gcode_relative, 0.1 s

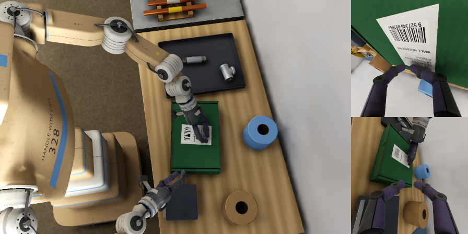R 439 -179 172, 67 57 -48, 64 -11 76, 18, tips 0 -18 146, 0 17 146. L 567 -40 82, 37 -62 -69, 44 78 -45, 8, tips 0 8 142, 0 -16 147. Base. Camera 393 -334 1181, 6 33 -94, 99 -15 1

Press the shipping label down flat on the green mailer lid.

T2 G91 G1 X0.0 Y0.4 Z5.0 A0.0 B0.0 C0.0 S19.5
T2 M100 (thumb) 0.0 1.8 0.3
